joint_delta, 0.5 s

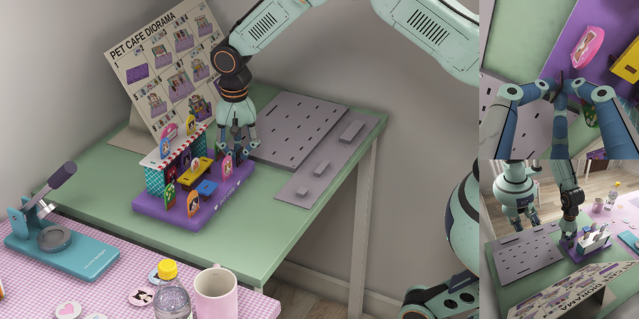R joints 3 41 86 1 45 6, 538 -25 44, -2 1 -100, 98 -17 -2, 7, tips 0 -13 147, 8 6 146, -8 7 145. Torso joints 240. Base. Camera 16 1254 981, 31 -76 -57, -93 -35 -4

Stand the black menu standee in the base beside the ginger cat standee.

R504472505500523496527t500488500i514506501m487506502
